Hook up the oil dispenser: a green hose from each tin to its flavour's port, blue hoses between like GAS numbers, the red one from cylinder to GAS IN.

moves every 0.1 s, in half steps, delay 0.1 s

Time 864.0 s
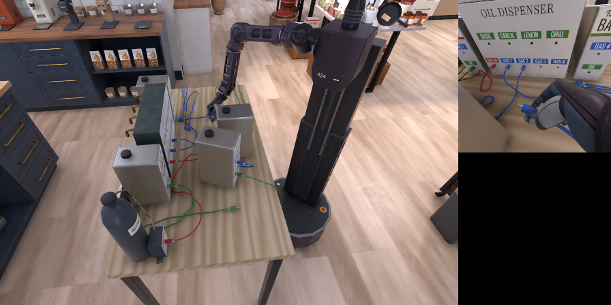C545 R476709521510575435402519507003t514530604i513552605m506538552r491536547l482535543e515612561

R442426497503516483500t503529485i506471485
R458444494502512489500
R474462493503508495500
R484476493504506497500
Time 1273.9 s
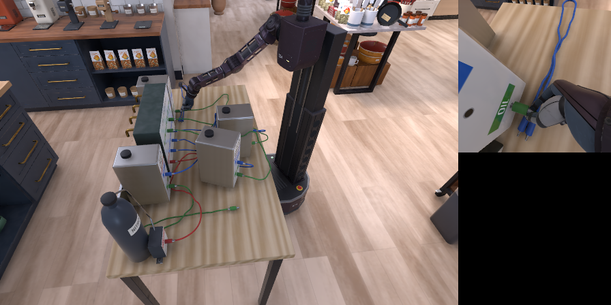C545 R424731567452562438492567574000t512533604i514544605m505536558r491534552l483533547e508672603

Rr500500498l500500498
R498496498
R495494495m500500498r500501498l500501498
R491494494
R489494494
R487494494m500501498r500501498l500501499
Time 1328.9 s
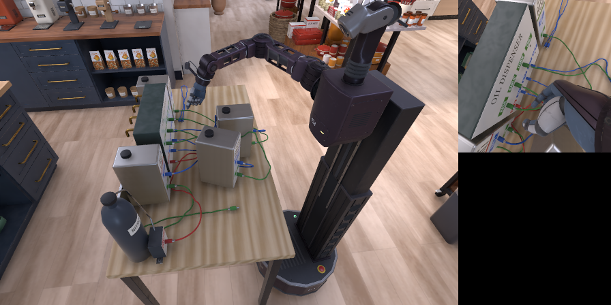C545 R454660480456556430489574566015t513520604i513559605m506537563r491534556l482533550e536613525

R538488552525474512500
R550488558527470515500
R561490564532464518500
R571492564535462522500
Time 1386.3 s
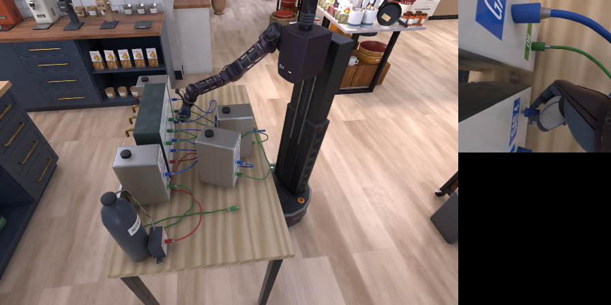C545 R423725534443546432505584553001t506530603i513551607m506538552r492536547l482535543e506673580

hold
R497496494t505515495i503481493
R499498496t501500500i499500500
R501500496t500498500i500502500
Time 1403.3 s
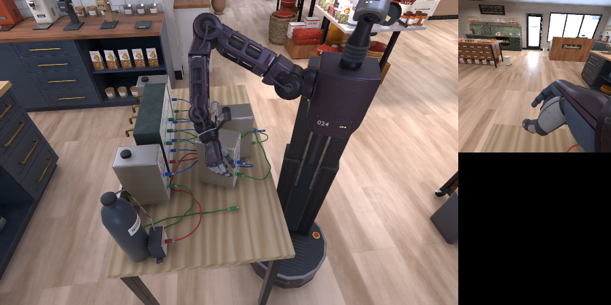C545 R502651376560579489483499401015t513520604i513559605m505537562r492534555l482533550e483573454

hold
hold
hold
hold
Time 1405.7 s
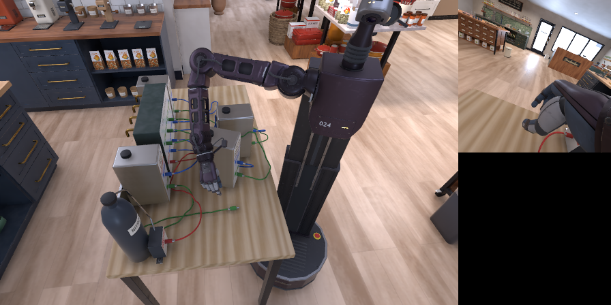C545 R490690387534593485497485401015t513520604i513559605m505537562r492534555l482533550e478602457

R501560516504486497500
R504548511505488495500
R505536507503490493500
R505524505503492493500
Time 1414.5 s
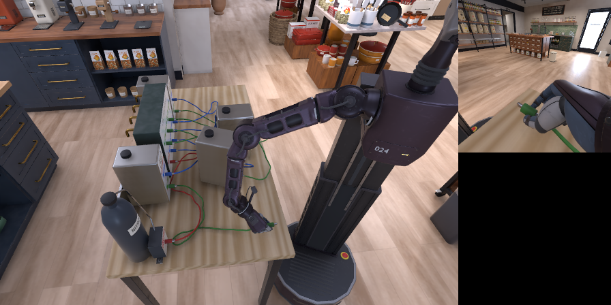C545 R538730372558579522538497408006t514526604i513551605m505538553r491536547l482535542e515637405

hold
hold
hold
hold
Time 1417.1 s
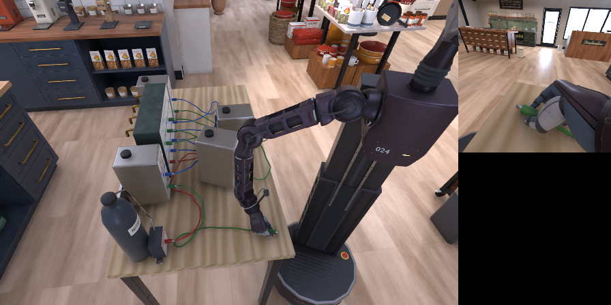C545 R541740370559581497498498400007t513526604i513551605m505538553r491536547l482535542e519643413

Rt500495500i500504500
Rt500493500i500507500m500498503r500499503l501498502
Rt500495500m500499503l500499504
Rm500499507r500498506
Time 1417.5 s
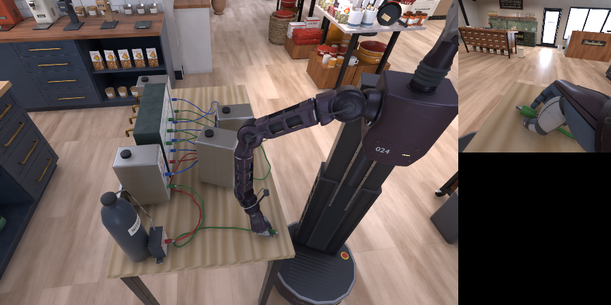C545 R541739370559581497498498400013t512521604i513556605m505538553r491536547l482534543e519643413

Rm500499506r500499503l500499505
Rm500500505
Rm500500503r500500502l501499503
Rm500501502
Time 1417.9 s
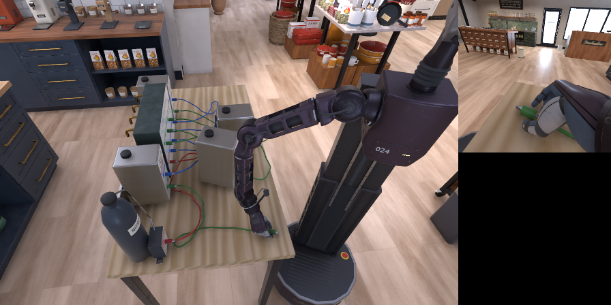C545 R541739370559581497498497400018t512518604i513560605m505536561r491534552l482532549e519643413

R504500499
Rr500500502
R502500500500506500500
R502500500500512500500
R502500500500514500500t500504500i499496500
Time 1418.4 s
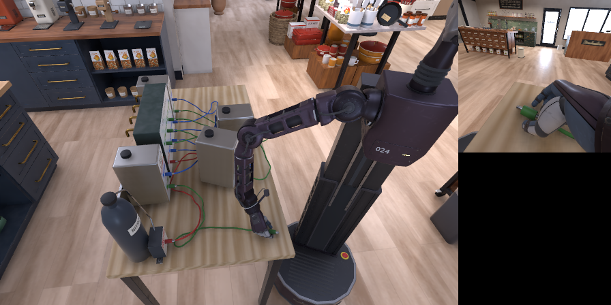C545 R542740370559581496496497400018t512518604i513560605m505537562r491534555l482532550e519643413

R502500500
Ri500496500
Rt500503500i500495500
Rt500503500i501495500
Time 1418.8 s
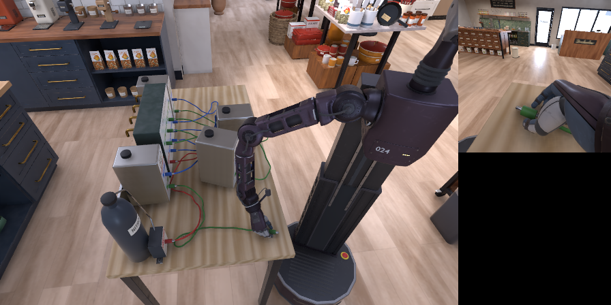C545 R541740370558581492490497401013t513521604i512557605m505537562r491534555l482532550e520643415

Ri500495500
Rt500503500i501495500
Rt500503500i501495500
Rt499500500i500498500
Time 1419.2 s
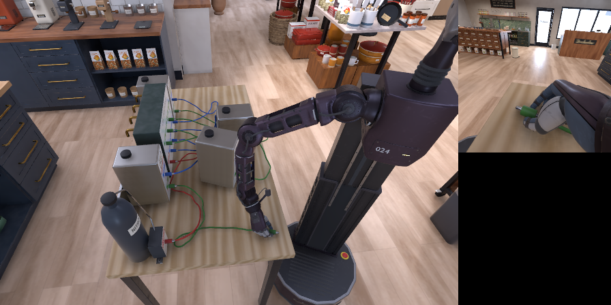C545 R541740370559581492490497401009t513523604i513552605m505537562r491534555l482532550e520643415

Rt501511497i502488496m500500499r500500499
Rt502522492i504478490m500500497r500500498l501501498
Rt504530487i506472485
R504498499t503526490i505476488m500500497r500500498
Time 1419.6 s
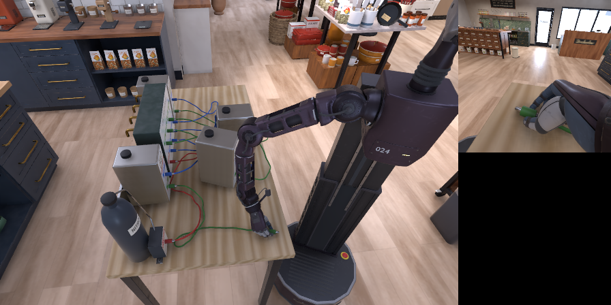C545 R541740370558581492490497401006t513524604i513550605m505537561r491534554l482532549e520643415

R508494498t501518494i503483493m500500497r500500498l500500498
R510482498t501513496i502487495r500500498l500500498
R514464499m500500497r500500498
R514454499r500500498l500500498
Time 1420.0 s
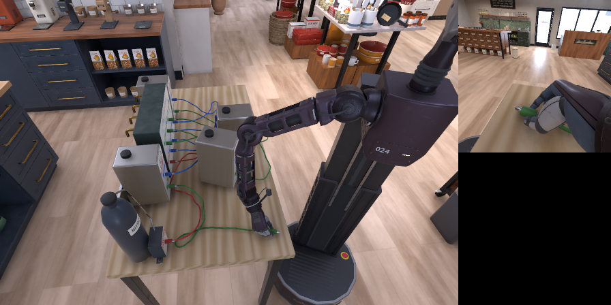C545 R542738370559581492490497401006t513525604i513550605m505537557r491534552l482533547e519642415

R512456498t502515495i503485494m500500498r500500498
R508468498t502518494i503482493m500500498r500500498l500501498
R504484499t503521492i504480491m500500498r500501498
Rt501514496i502487495m500500498r500501498l500501498
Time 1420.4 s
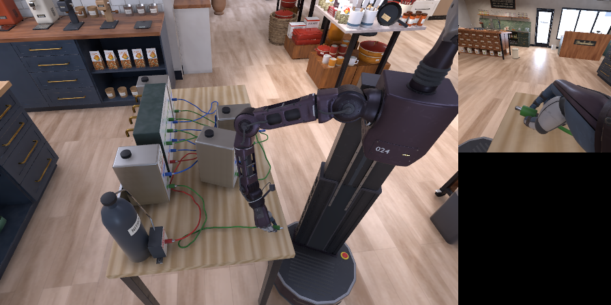C545 R544730370558581492490498401006t513525604i513550605m506537555r492534549l482533545e516635419

Rm500501498
Rr500501499l500501499
hold
hold
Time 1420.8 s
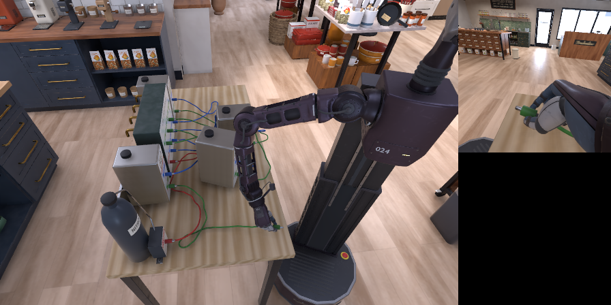C545 R544730370559581492490497401007t513525604i513550605m506538553r492535548l482534543e516634419

hold
B500501500
B498507497
B494518490
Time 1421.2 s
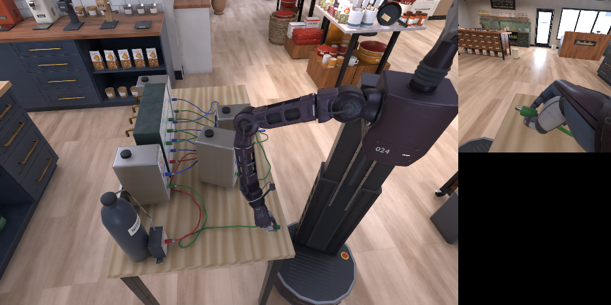C545 R545730370559581492490497401007t513525604i513550605m506538553r492535547l482535543e516634419

B490532483
B487544478
B485553474
B483558471
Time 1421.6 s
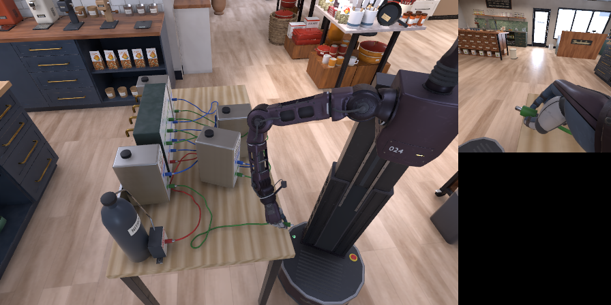C545 R558730374558581489485497401007t513525604i513550605m506538553r492535547l482535543e530634423

B482560470
B483558471
B485553474
B487545477
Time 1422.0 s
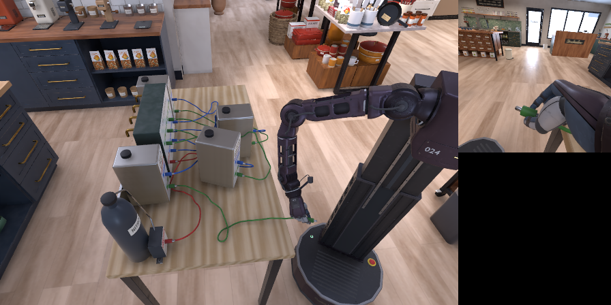C545 R583729378557581484476497403007t513525604i513550605m506538553r492535547l482535543e558634430

B490534483
R496502499500500500500 B493522489
hold
hold
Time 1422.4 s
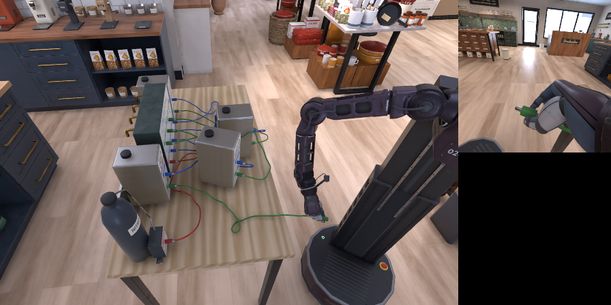C545 R595729380556581481472497404007t513525604i513550605m506538553r492535547l482535543e575634433

R496502499t503514496
hold
hold
hold
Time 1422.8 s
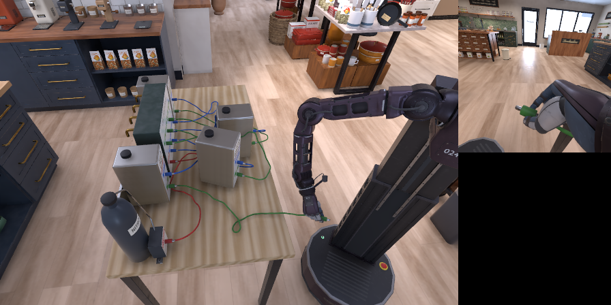C545 R594730380556581481472497404007t514525604i513550605m506538553r492535547l482535543e575634433

hold
hold
hold
hold
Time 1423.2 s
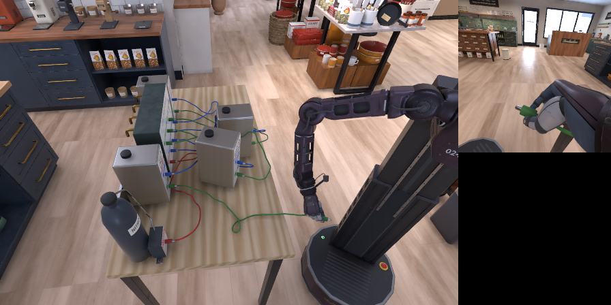C545 R594730380556581481472497404007t514525604i513550605m506538553r492535547l482535543e575634433

hold
hold
hold
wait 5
R501494494502502500500
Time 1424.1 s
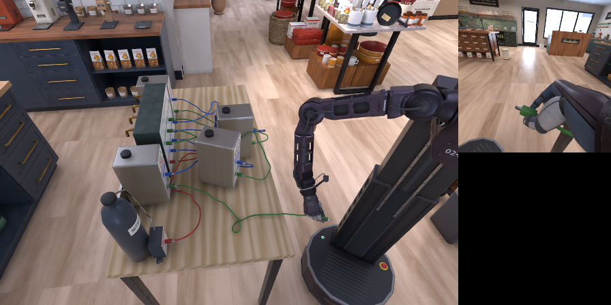C545 R594730380556581481472497404007t514525604i513550605m506538553r492535547l482535543e575634433

R502486489504504499500t500514496
R501478482506506501500
R501470475508510500500
R500464469510512498500
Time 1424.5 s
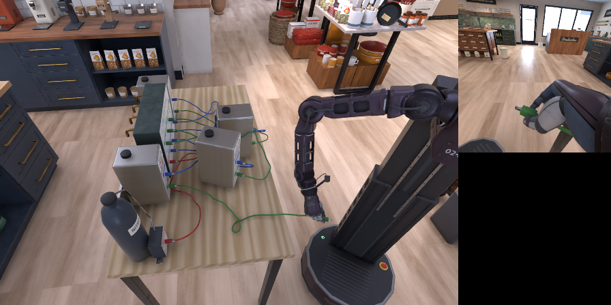C545 R594727378555581482470500405007t513525604i513550605m506538553r492535547l482535543e575632433

R499456464512514498500
R494448458511520496500t503518494i503484494
R491444455511524494500t503521492i503482492
R486446460509524492500t503523491i504479491
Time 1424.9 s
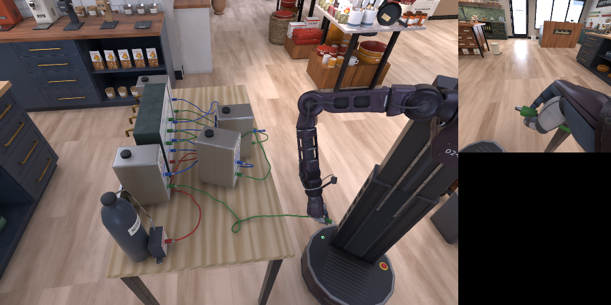C545 R593719371555582482460507409007t512525604i513550605m506538553r492535547l482535543e573626435

R485450466506524491500t504526489i505476488e506486521
R482452469504526489500t504529487i506472485e514496528
R474448468504532487500e513496526
R460438463499538484500t504526489i505475487r500501499e508488521
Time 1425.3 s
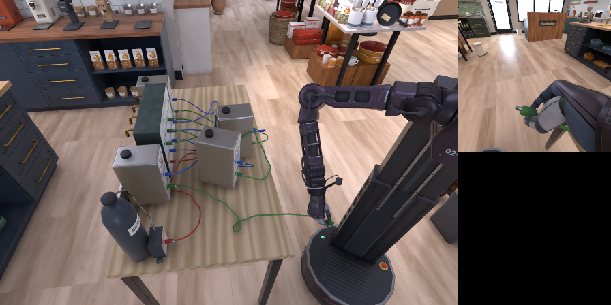C545 R590709364557579477445516418006t513526604i513550605m506538553r492536547l482535543e575623439

R452436462494544481500t504528487i506472485e508488519
R446434463490548480500e510492520
R445436466488550480500
R441434467486552480500
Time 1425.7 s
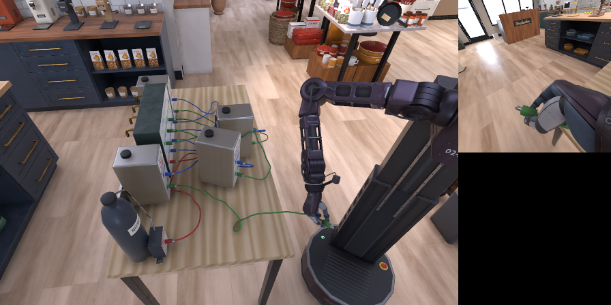C545 R580696356557571458426523436005t513526604i513550605m506538553r492536547l482535543e577621443

R441432467484550481500
R443432466482550481500
R447432465482546483500
R449432467482546483500
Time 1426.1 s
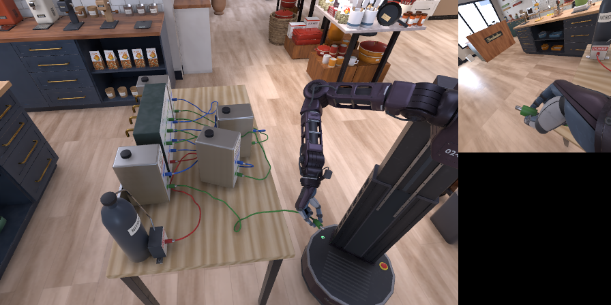C545 R568682349547557433412529463005t513526604i513550605m506538553r492536547l482535543e583629449

R453430466482542483500
R453430468482540483500
R455428468481538485500t504525489i505475487e500534469
R457424467481536485500t505528487i506472485e493530463
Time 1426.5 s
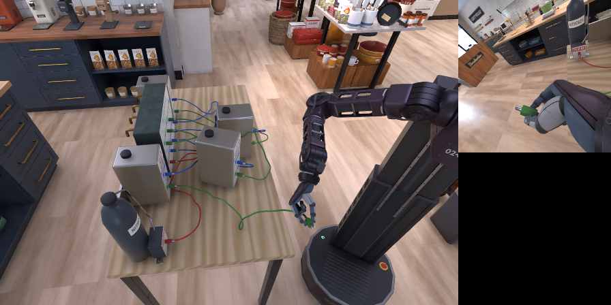C545 R557668342531543415408537486005t513526604i513550605m506538553r492536547l482535543e587640447

R461424467481532485500t504524490i505476489e488524460
R464428470481530487500t503517494i503483493e485520456
R468436473484526489500t503513496i502487495
R473446477486522490500
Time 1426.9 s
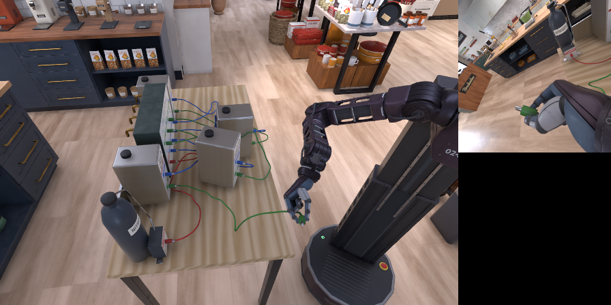C545 R547652336513529405411546502006t513526604i513550605m506538553r492536547l482535543e585645439

R478456480489518494500t503513496
R485464485491514496500
R490472490493510497500
R495482493496508499500
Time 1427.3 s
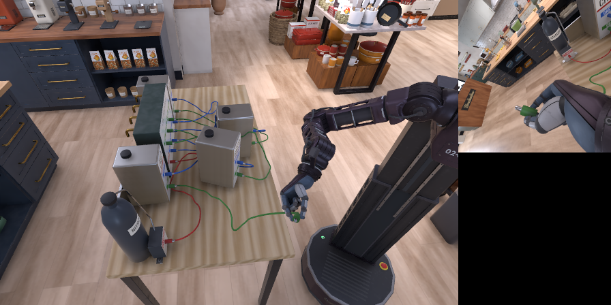C545 R542643332502520402414551509006t513526604i513550605m506538553r492536547l482535543e582647431

hold
hold
hold
hold
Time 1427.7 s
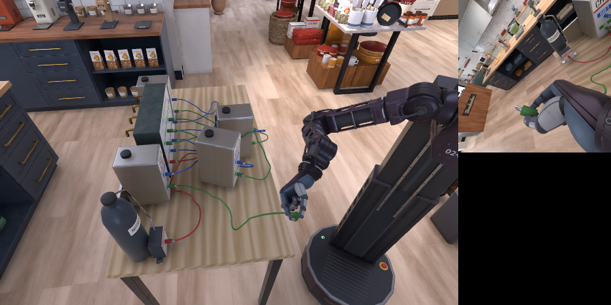C545 R541640331498519402415552511006t513525604i513550605m506538553r492536547l482535543e582648429

hold
hold
hold
hold
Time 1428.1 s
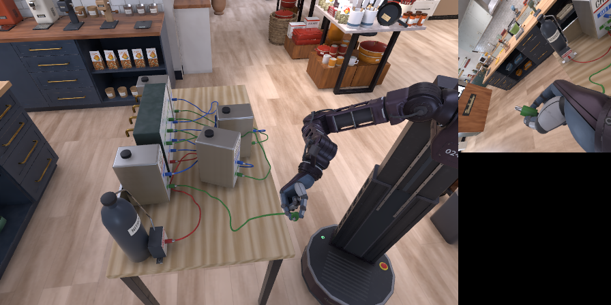C545 R541640331498519402415552511006t513525604i513550605m506538553r492536547l482535543e582648430

hold
hold
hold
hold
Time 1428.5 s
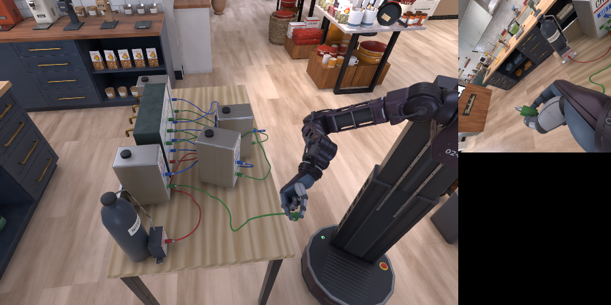C545 R541640331498519402415552511006t513525604i513550605m506538553r492536547l482535543e582648430

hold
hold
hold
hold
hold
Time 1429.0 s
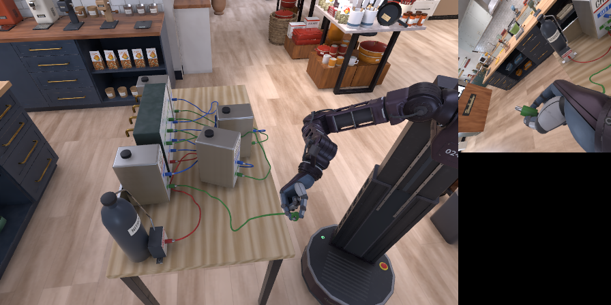C545 R541640331498519402415552511006t513525604i513550605m506538553r492536547l482535543e582648430

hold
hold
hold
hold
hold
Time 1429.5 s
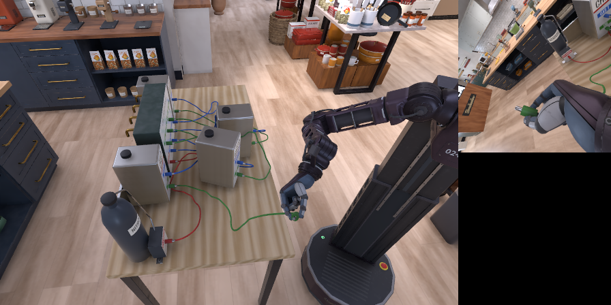C545 R541640331498519402415552511006t513525604i513550605m506538553r492536547l482535543e582648430

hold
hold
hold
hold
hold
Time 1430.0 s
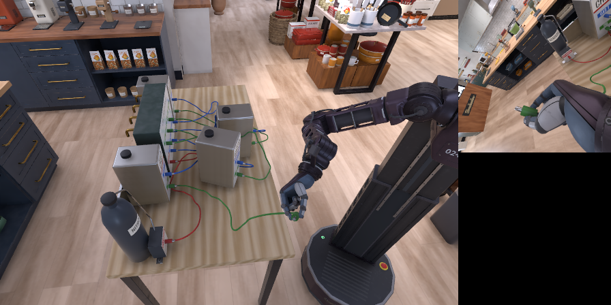C545 R541640331498519402415552511006t513525604i513550605m506538553r492536547l482535543e582648430

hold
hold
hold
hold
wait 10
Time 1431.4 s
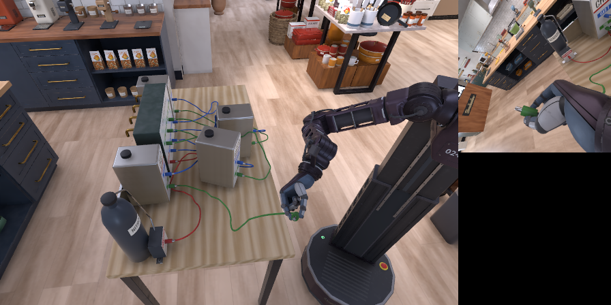C545 R541640331498519402415552511006t513525604i513550605m506538553r492536547l482535543e582648430

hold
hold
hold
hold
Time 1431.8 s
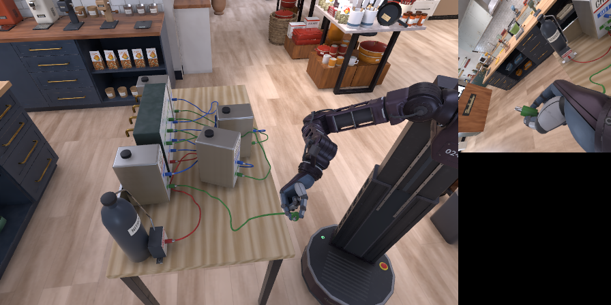C545 R541640331498519402415552511006t513525604i513550605m506538553r492536547l482535543e582648430

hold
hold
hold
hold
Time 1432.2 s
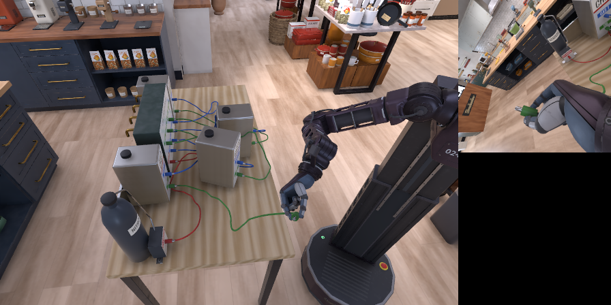C545 R541640331498519402415552511006t513525604i513550605m506538553r492536547l482535543e582648430

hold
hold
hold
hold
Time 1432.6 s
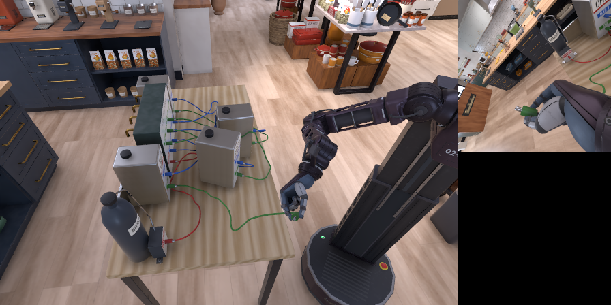C545 R541640331498519402415552511006t513525604i513550605m506538553r492536547l482535543e582648430

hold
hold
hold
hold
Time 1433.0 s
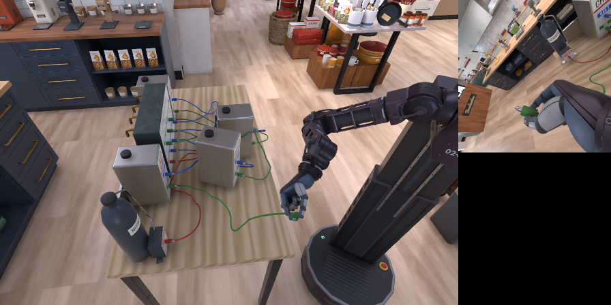C545 R541640331498519402415552511006t513525604i513550605m506538553r492536547l482535543e582648430

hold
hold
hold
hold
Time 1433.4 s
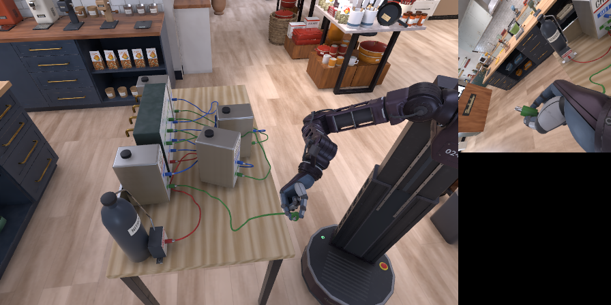C545 R541640331498519402415552511006t513525604i513550605m506538553r492536547l482535543e582648430

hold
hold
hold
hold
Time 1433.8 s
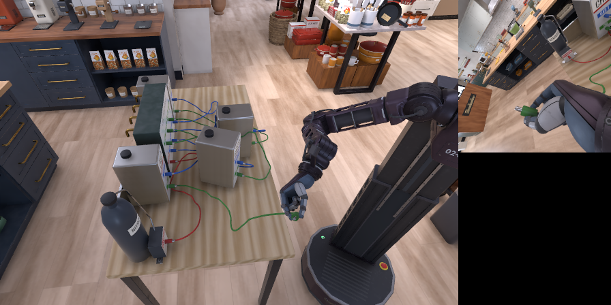C545 R541640331498519402415552511006t513525604i513550605m506538553r492536547l482535543e582648430

B501498499
B502493495
B504485489
B507477482
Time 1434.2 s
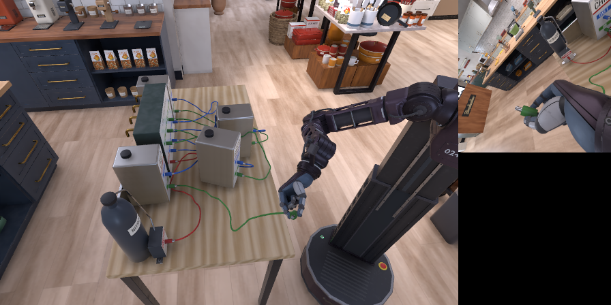C545 R539640333497519402415551512006t513525604i513550605m506538553r492536547l482535543e581648430

B509469477
B510463472
B512456467
B514452464
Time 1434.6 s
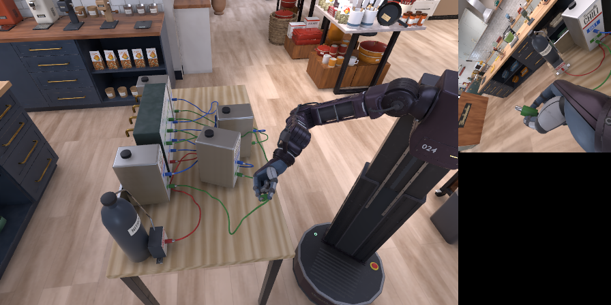C545 R520640348490519402416552518006t514525604i513550605m506538553r492536547l482535543e570648441

B515447461
B515445459
B515443458
B515442456
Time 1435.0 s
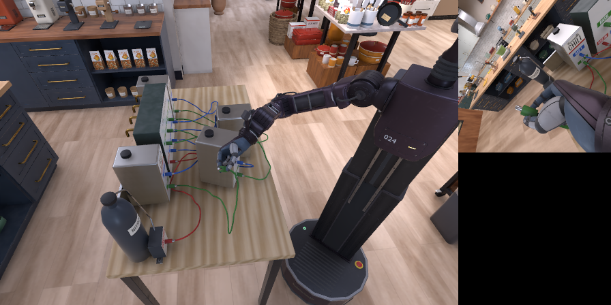C545 R492641374479519404419552528006t514525604i513550605m506538553r492536547l482535543e554648460

B515442456
B515445459
B514448461
R505498495500500500500 B513452464
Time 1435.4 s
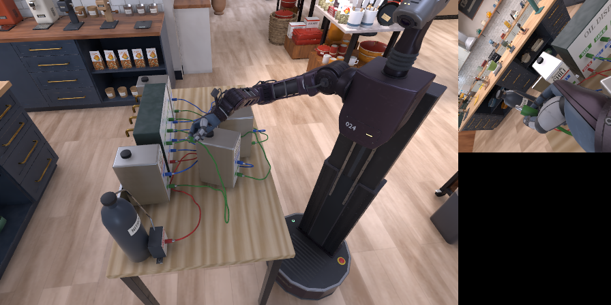C545 R466641406467519407423552538006t514525604i513550605m506538553r492536547l482535543e539648483

R506496497t500514496 B512456467
B511463472
B509470477
R505498495 B507477483
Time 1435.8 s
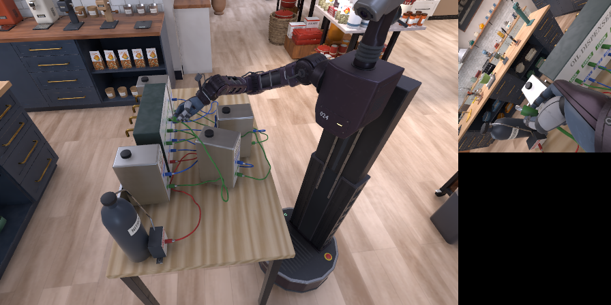C545 R450641432458518411427552545006t513525604i513550605m506538553r492536547l482535543e529648503

B504484488
B502492494
hold
hold
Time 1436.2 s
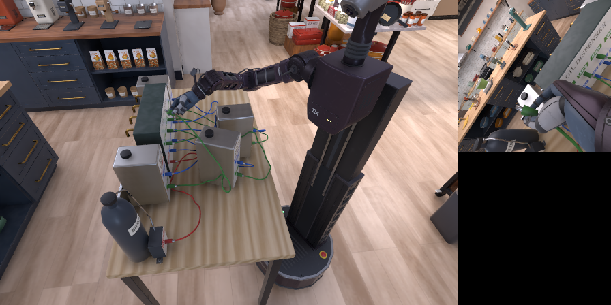C545 R445640440456518412429552547006t513525604i513550605m506538553r492536547l482535543e525648510

hold
hold
hold
hold
